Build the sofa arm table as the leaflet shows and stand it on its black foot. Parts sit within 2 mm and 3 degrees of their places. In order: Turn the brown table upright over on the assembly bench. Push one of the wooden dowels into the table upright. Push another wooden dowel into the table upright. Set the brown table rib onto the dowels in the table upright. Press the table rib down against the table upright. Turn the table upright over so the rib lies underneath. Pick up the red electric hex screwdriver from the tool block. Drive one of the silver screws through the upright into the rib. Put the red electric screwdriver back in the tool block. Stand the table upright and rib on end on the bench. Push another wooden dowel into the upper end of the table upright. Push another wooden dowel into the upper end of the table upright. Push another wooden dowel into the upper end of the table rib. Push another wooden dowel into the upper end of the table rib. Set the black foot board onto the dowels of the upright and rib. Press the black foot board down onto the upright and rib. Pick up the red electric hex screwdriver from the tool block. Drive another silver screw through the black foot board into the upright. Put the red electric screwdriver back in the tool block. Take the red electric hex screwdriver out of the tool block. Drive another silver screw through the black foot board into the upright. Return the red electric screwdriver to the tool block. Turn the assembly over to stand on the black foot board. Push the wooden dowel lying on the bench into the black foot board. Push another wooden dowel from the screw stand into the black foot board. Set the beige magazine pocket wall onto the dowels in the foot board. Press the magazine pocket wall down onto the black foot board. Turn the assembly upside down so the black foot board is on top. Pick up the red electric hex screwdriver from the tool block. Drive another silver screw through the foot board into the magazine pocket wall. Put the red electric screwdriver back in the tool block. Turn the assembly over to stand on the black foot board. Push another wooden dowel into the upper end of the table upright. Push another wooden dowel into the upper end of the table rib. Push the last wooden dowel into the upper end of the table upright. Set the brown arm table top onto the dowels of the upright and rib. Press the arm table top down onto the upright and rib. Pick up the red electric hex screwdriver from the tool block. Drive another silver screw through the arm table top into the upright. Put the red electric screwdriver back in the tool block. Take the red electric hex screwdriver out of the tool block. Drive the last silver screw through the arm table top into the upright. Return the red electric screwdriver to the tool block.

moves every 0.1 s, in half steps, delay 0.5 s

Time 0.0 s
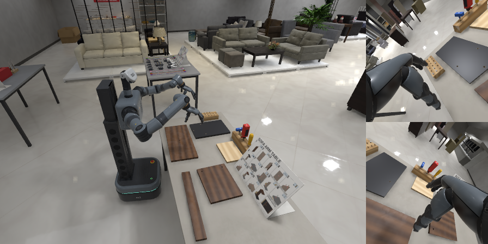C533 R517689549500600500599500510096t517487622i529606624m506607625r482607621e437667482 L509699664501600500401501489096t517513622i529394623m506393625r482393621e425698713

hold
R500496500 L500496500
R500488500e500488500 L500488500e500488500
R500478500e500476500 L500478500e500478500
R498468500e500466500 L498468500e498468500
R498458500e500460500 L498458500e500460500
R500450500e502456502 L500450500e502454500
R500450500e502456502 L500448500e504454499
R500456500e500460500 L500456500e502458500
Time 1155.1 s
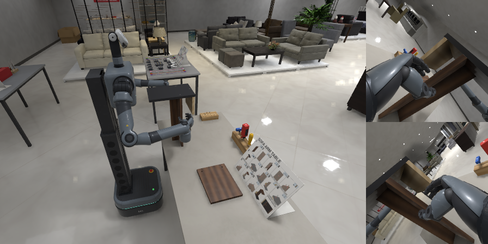C533 R496680550446503584584499554045t517516624i526578625m506578625r485578621e421662461 L477680623493502400400501507046t517484624i526422625m506422625r485422621e370658668

hold
R501500498
R501500496
hold
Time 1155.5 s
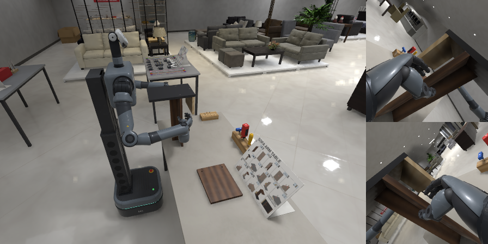C533 R495681553446500584584500554045t517516624i526578625m506578625r485578621e421665464 L477681620494500400400500506046t517484624i526422625m506422625r485422621e370661665

hold
hold
R504502516 L512500495
R506502531 L522500488
R499502539 L523502484
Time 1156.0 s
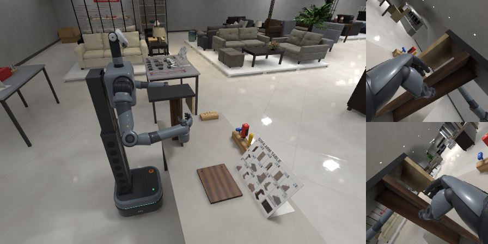C533 R495681552446500584584500554045t517516624i526578625m506578625r485578621e421665464 L477681620494500400400500506046t517484624i526422625m506422625r485422621e370661665

R488500540 L522502481
R480500542 L512500472
R476500539t500502500i500497500m500497500r500497500 L500498463
R483500522t500505500i500495500m500495500r500495500 L495498459
R494500507m500495500 L496500463
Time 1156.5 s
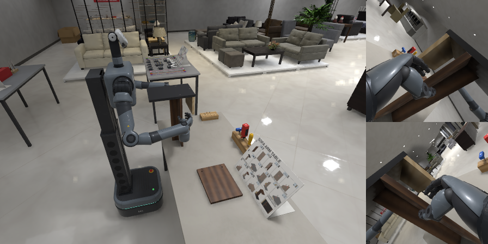C533 R495681555446500584584500554045t517516624i526578625m506578625r485578621e422665465 L480681619494500400400500506046t517484624i526422625m506422625r485422621e373661665

Rt500504500i500495500m500495500r500495500 L498500477
Rt500504500i500495500m500495500r500495500
Rt500504500i500495500m500495500r500495500
Rt500504500i500495500m500495500r500495500 Lt500496500i500502500m500503500r500503500
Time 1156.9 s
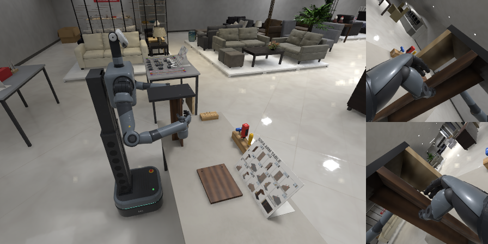C533 R491681565446500584584499554043t517517624i526576625m506576625r485577621e421667467 L483681612494500400400500506046t517484624i526422625m506422625r485422621e375663663

Rt500504500i500495500m500495500r500495500 Lt500493500i500505500m500505500r500505500
Rt500504500i500495500m500495500r500495500 Lm500505500r500505500
Rt500504500i500500499m500500499r500495500 Lt500495500i500505500m500505500r501506500
Rt500504500i500501500m500501500r500495500 Lt500495500i500504500m500505500r501506500
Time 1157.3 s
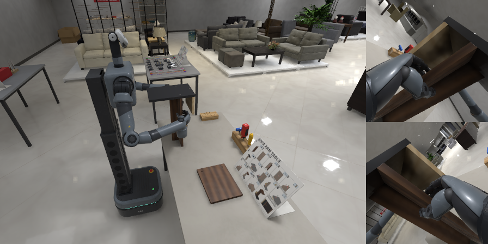C533 R491682565446500584584500554033t517521624i526571625m506571625r485572621e421667467 L482681608494500400400500506046t517484624i526422625m506422625r485422621e374664663

Rt500505500r500494500 Lt500495500i500504500m500505500r501506500
Rt500505500m500501500r500499500 Lt500495500i500504500m500505500r501506500
Rt500505500r500500499 Lt500495500i500504500m500505500r501506500
R498500501499500502500t501508498i500495499m500497499r500496499 Lt500495500i500504500m500505500r501506500
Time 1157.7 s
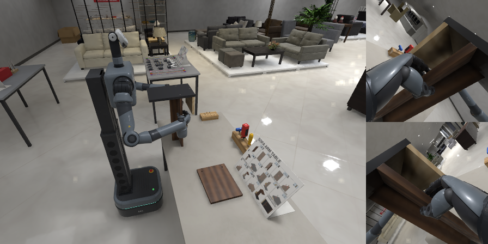C533 R491681565446500584584499554024t517526624i525566625m506566625r486566621e421667467 L482681608494500400400500506036t517479624i526426625m506426625r485426621e374664663

Rt503526490i499484495m500491497r500494498 Lt500495500i500504500m500501500r500501499
Rt506540478i498475490m500486495r501493497 Lt500495499i500505500
Rt507544473i498474488m500486494r501491497 Lt500499499i500505500r500500499
Rt507544473i498474488m500486494 Lt500491498i500504499m500504499r500501500
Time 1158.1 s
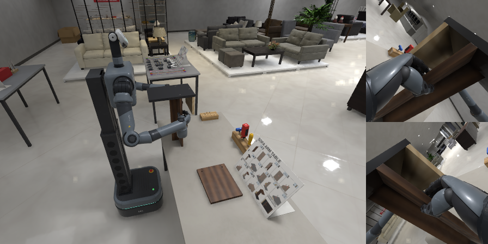C533 R491682565446500584584499554020t517531624i525567625m506567625r486563622e421667467 L482681608494500400400500506024t517473624i526431625m506433625r486434621e374664663

Ri498474489r501492497 Lt503473489i499514494m500510496r500504499
Lt506458478i498524490m500515494r500506498
Lt507455473i498527488m500516493r501508498
hold
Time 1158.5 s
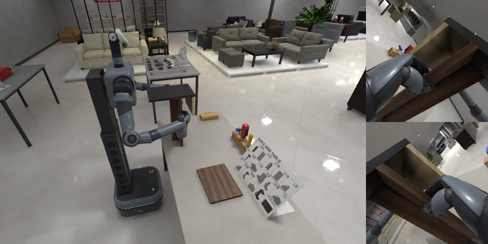C533 R491682565447500585585500553014t517534623i525564624m506564624r486563621e421667467 L482681608494500400400500506018t517469624i525435625m506434625r486435621e374664663

hold
R505484497 L498486501499502502500m500516493e501488513
R511470497499496504500 L496472501498502506500t508457474r501508497
R523454500498498514500e535476479 L509458505496504515500
